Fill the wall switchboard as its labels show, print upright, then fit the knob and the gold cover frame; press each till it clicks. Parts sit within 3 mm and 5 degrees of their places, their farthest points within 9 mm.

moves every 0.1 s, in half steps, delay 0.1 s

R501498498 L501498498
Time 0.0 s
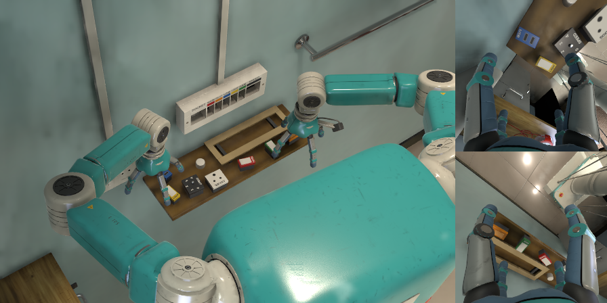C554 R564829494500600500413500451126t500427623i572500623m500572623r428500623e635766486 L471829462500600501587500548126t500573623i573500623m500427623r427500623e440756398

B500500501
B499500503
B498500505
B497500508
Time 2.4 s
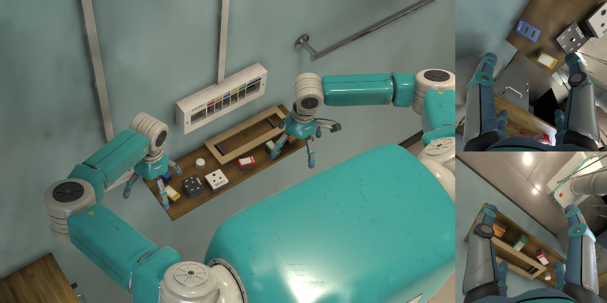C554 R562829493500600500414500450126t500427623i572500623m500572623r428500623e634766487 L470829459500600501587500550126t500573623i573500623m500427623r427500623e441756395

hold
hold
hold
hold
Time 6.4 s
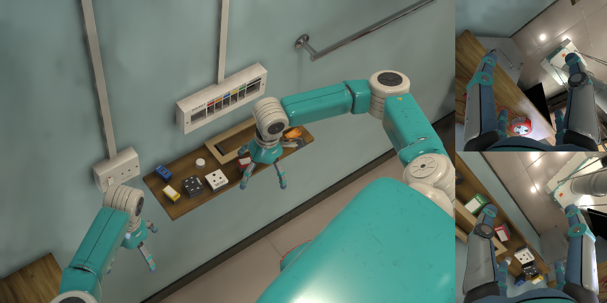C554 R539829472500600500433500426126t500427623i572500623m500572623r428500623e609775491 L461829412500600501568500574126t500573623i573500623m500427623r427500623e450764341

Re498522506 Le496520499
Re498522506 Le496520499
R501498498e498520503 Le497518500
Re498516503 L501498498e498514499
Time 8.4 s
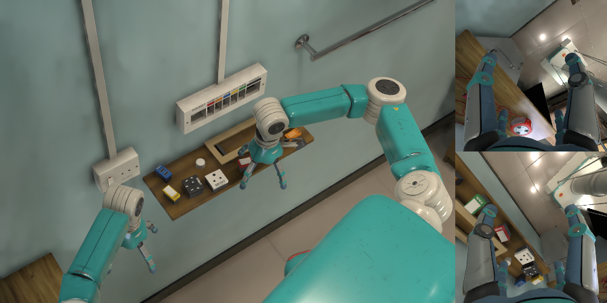C554 R539829473500600500432500426126t500427623i572500623m500572623r428500623e608782492 L461829412500600501568500574126t500573623i573500623m500427623r427500623e448770341

hold
hold
hold
hold
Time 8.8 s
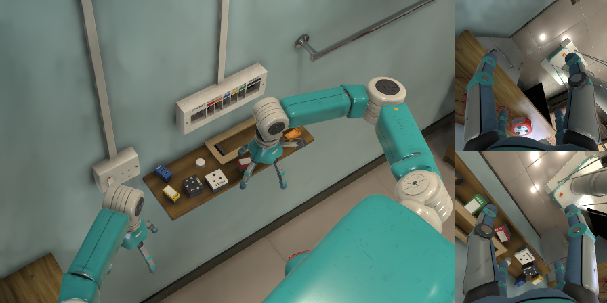C554 R539829473500600500432500426126t500427623i572500623m500572623r428500623e608782492 L461829412500600501568500574126t500573623i573500623m500427623r427500623e448770341

Ri503500499r497500499
Ri510500495r490500495
Ri517500491r483500491
Ri514500492r486500492
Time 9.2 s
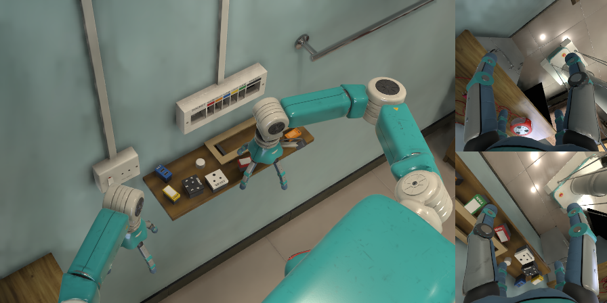C554 R539829473500600500432500426126t500427623i581500620m500572623r419500620e608782492 L461829413500600501568500574126t500573623i573500623m500427623r427500623e448770341

Ri511500493r489500493
Ri507500494r493500494
Ri507500494r493500494
Ri504500497r496500497
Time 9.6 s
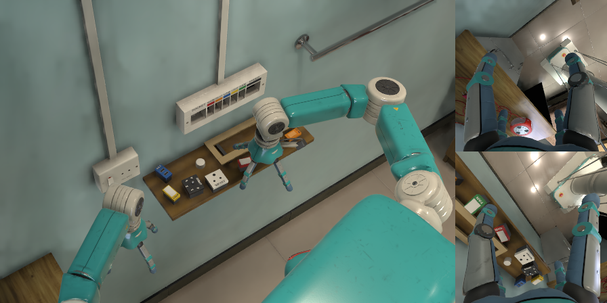C554 R539829473500600500432500426126t500427623i592500613m500572623r408500613e608782492 L461829413500600501568500574126t500573623i573500623m500427623r427500623e448770341

Rt500502500i505500496m500499500r495500496
R501496498500502500500t500510500m500490500
R501492498500504500500t500512500m500488500 L501498498
R500488500500508500500t500511500m500489500 L499498496
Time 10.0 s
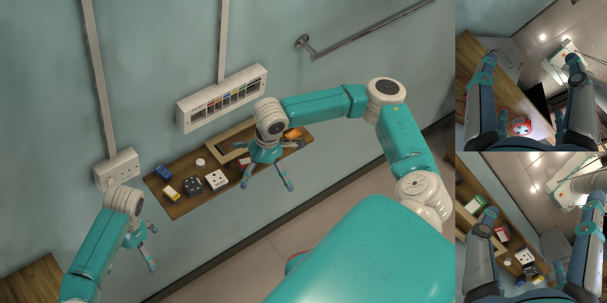C554 R539828472500600500431500427115t500436624i595500609m500564624r405500609e608782492 L461829412500600501568500574126t500573623i573500623m500427623r427500623e448770341

R501486502500512500500t500508499m500490499
R498484508500514500500t500506500m500489500 L500496494
R497484512500512500500t500505500m500489500 L498496491
R494484515500512500500t500505500m500488500 L498498491
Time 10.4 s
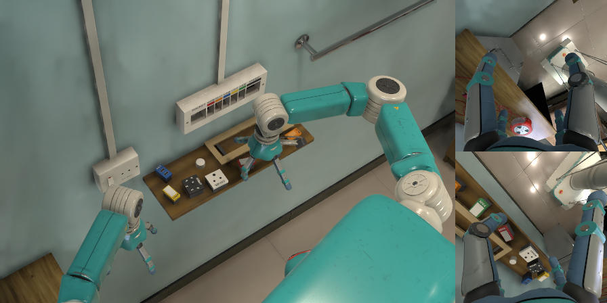C554 R538826474500600500425500434094t500445623i596500609m500552623r404500609e608780492 L461829411500600501568500574126t500573623i573500623m500427623r427500623e448770340

R492486519502514501500t500507500m500489500 L498498491
R489490522500514500500t500508500m500489500 L496496491
R489494522500512500500t500508500m500489500 L496496491
R489498522500512500500t500508500m500495500 L498498491
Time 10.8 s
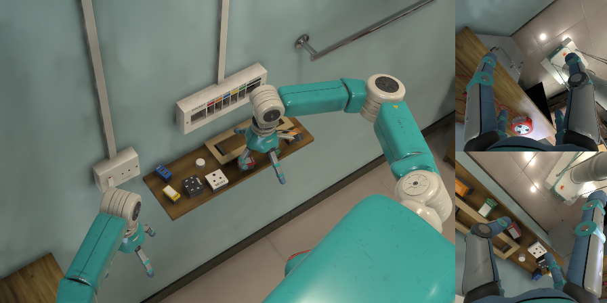C554 R536824479500600500419500442073t500453623i596500609m500539623r404500609e606779492 L460829410500600501568500574126t500573623i573500623m500427623r427500623e447770338

R491500522500512500500t500507500m500495500 L498498491
R491502522502512501500t500507500m500498500 L496496491
R491504522502514501500t500511498i499500500m500481495r501500500 L496496491
R490506520500514500500t500504500i501500499m500499500r499500499 L498498491
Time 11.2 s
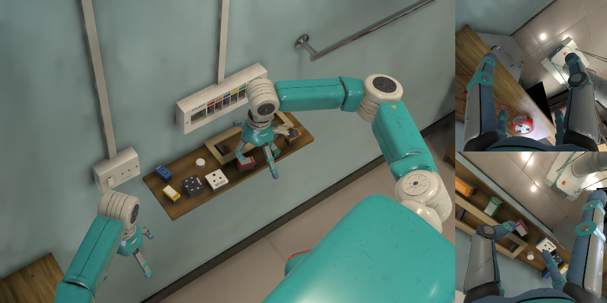C554 R533825484500600500413500450057t500463623i595500609m500533623r405500609e605780492 L459829408500600501568500574126t500573623i573500623m500427623r427500623e447770336

R490510520500512500500t500502500m500502500 L498498491
R493512517500512500500i503500497r497500497 L498498491
R496514513500512500500 L498496493
R498514508502512501500 L498496493
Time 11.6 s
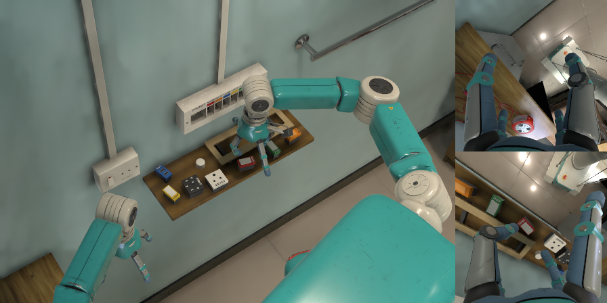C554 R531828488500600500409500459056t500465623i594500610m500534623r406500610e603781492 L458829406500600501568500574126t500573623i573500623m500427623r427500623e446770335

R498512506502514501500i502500498r498500498
R499508502500512500500 L499498496
R501506498500508500500i502500498r498500498 L501498496
R502502499500504500500 L501498496
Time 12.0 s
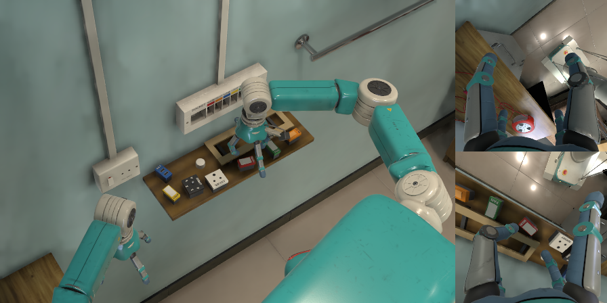C554 R531830489500600500406500467056t500465623i594500611m500534623r406500611e603782491 L458829406500600501568500574126t500573623i573500623m500427623r427500623e446770334

hold
Ri502500498r498500498
hold
hold
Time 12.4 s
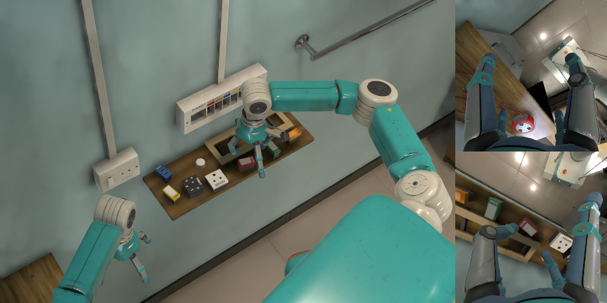C554 R531831489500600500406500467056t500465623i593500612m500534623r407500612e603783491 L458829405500600501568500574126t500573623i573500623m500427623r427500623e446770334

Ri502500498r498500498
R501496498 L502496499
R501494496i502500498r498500498 L502494499
Ri502500498r498500498 L502494499
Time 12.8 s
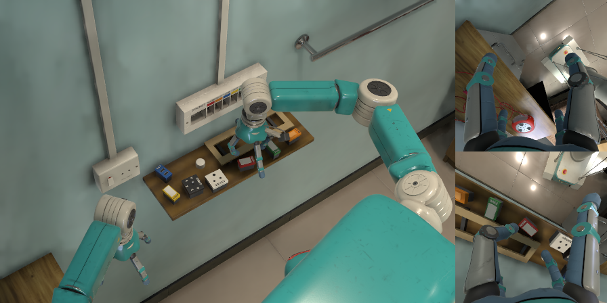C554 R531830489500600500406500467056t500465623i592500613m500534623r408500613e603782491 L458829405500600501568500574126t500573623i573500623m500427623r427500623e446770334

R502496499i502500498r498500498
hold
hold
R502510501
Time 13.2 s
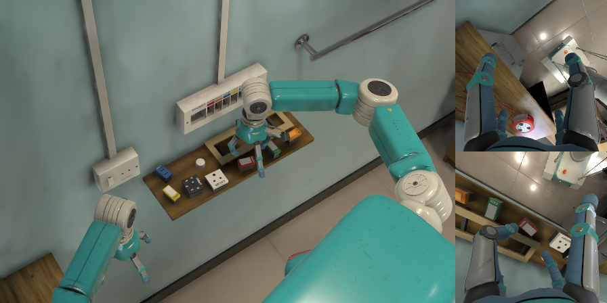C554 R531830489500600500406500467056t500465623i590500614m500534623r410500614e603782491 L458828405500600501568500574126t500573623i573500623m500427623r427500623e446770334

R501522502i504500497
R501528504
R501528504
R499526502i503500497
